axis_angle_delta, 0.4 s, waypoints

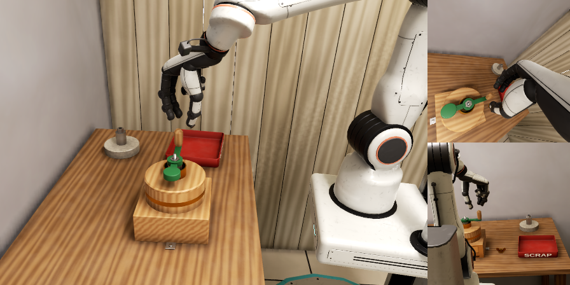R 541 35 274, 1 0 -100, 79 -61 1, 41, tips 22 35 177, 34 97 178, 9 97 178, -14 57 94, -31 55 84. Base. Camera 348 844 641, 12 -87 -47, -99 -16 4

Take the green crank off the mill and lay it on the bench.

position: 0.3 0.4 -0.7; rotation: 0.98 0.15 0.09 0.3; gripper: 4.1; thumb: 0.0 0.0 0.0; index: 0.0 0.1 0.0; ring: 0.0 0.0 0.0; little: 0.0 0.0 -0.1
base: 0.0 0.0 0.0
